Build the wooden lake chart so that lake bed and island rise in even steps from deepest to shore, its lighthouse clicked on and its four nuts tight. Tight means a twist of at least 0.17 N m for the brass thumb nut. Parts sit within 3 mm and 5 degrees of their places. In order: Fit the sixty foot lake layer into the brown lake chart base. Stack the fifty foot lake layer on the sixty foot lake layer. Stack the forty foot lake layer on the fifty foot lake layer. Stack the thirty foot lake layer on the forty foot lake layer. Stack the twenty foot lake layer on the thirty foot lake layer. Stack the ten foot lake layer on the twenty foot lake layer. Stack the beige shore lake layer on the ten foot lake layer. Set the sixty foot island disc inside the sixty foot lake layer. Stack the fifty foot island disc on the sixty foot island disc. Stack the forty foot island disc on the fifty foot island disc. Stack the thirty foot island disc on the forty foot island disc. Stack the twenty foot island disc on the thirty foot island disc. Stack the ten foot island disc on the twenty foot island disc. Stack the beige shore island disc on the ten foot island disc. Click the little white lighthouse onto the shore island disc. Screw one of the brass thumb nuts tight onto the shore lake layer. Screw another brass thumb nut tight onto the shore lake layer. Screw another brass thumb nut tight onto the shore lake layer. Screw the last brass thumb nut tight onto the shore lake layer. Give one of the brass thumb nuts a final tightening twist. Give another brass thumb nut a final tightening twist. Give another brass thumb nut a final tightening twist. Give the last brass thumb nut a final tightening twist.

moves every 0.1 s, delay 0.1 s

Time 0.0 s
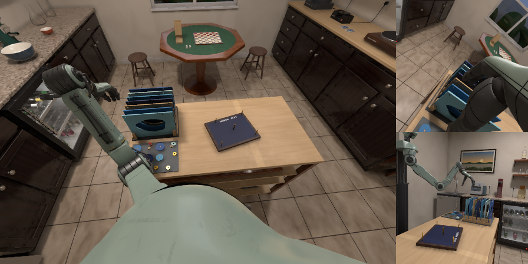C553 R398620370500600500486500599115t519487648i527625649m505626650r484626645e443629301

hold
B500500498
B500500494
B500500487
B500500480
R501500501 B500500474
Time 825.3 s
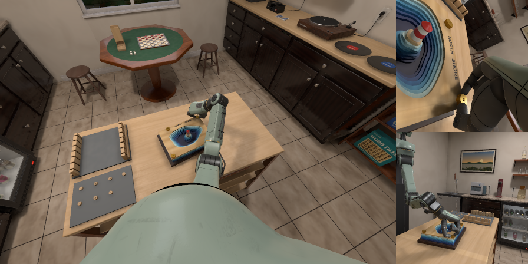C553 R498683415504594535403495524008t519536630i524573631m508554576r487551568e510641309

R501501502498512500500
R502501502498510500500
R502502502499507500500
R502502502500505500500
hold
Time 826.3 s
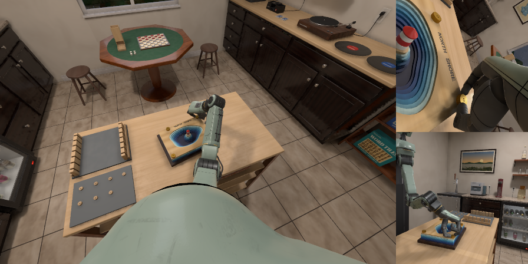C553 R499683415510595530410495544008t519536629i524573631m508554576r487552568e508644306

R502502503498510501500
R502502502499508501500
R502502502499505500500
hold
hold
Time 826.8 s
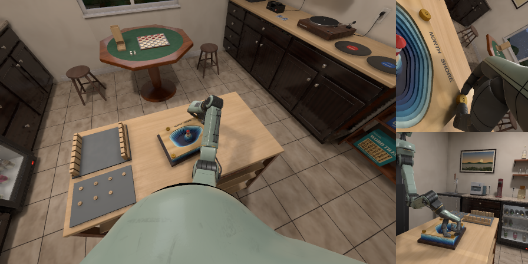C553 R499683415512596526416496554008t519536629i524573631m508554576r487552568e507645305

Rt505514494i502488495
Rt499500500i500499500
Rt500499500i500501500
hold
Rt501498500i500502500m500499502r500499502
Rt502496500i500504500m500499505r500498505
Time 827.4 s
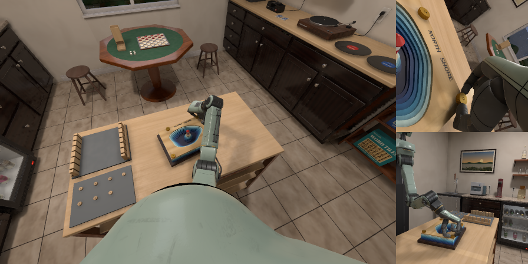C553 R499683415512596526417496555010t519535630i524575631m508554576r487552568e507645304

Rt502495500i499506499m500499508r500499506
Rt502497499m500499508r500499506
Rt502499500m500500507r500499506
R500500500m499500505r500498505
Rt501501500
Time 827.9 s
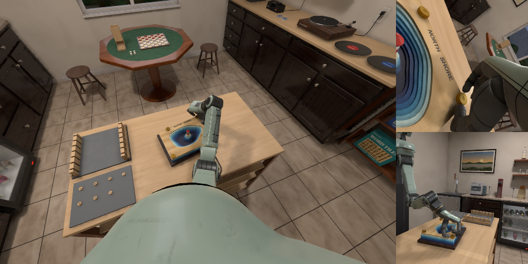C553 R499683415512596526417496555017t521531629i523581630m508552587r487549577e507645304

Rt501501500r500499502
Rm500500501r500500501
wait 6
R500498500
R499496500
R497491498500499500500
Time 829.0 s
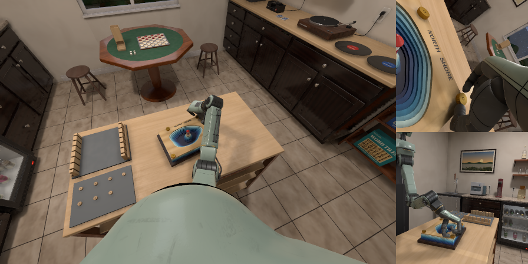C553 R499683415512596526417496555016t522532629i523581630m508552589r487548580e507645304

R492487495500496500500
R482485490501492500500
R472486485502488500500
R462492479502483500500
R456496476502480499500
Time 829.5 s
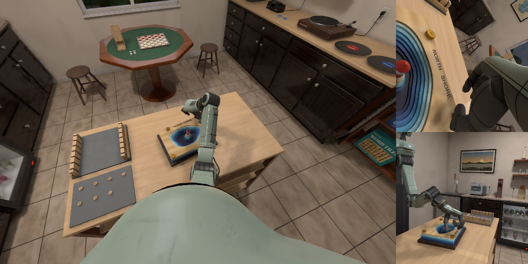C553 R489676410508595529409495542016t522532629i523581630m508552589r487548580e505646303

R453499474502479499500
R453501474502479500500
R454503475502480500500
R457504477501481500500
R464505481501484500500
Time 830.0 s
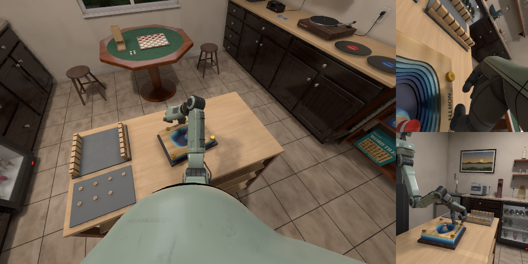C553 R463676396498594535400496505016t522532629i523581630m508552589r487548580e497649298

R474506486501488500500
R485505491500493501500
R494503496500497501500
R498502499
hold
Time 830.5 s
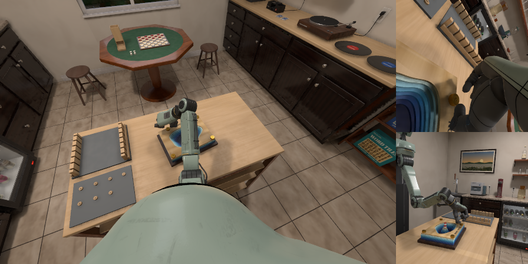C553 R453678391492593536401496489016t522532629i523581630m508552589r487548580e493650297

hold
hold
R501502499
R501504499
R501507499
R501509499
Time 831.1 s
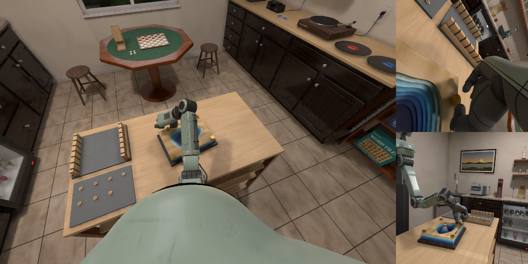C553 R453680391492593536401496489016t522532629i523581630m508552589r487548580e493651296

R500508500
R500506500
hold
hold
Rt500499500
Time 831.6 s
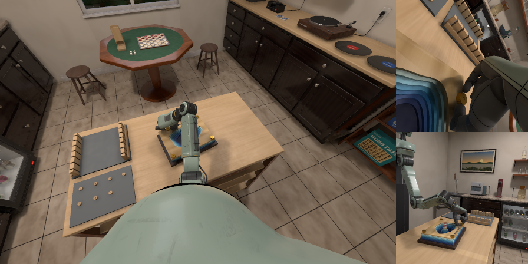C553 R453683390492593536401496489016t522532629i523581630m508552589r487548580e493651295

hold
Rt500501500i500498500
Rt500505500i500495500
R500500500499501500500
R499501500i500495500
Rt500502500i500495500
Ri500495500
